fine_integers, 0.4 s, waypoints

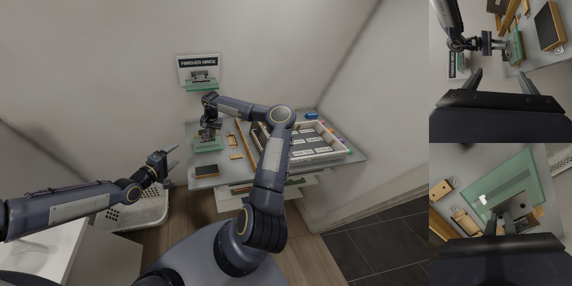R 557 -309 77, 0 0 -100, 69 72 0, 17. L 447 -76 173, 52 -81 -28, -15 24 -96, 80. Base. Head -29 48. Camera 42 -39 655, 58 -33 -74, -49 -87 0
55696,-30876,7676,-11670,-29153,10,1677,44668,-7599,17255,-6368,21857,-16304,7972,0,0,0,-5095,8351

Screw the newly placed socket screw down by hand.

55744,-30871,7671,-223,-31380,-36,1677,44670,-7602,17255,-6368,21856,-16303,7972,6,12,5,-5091,8350
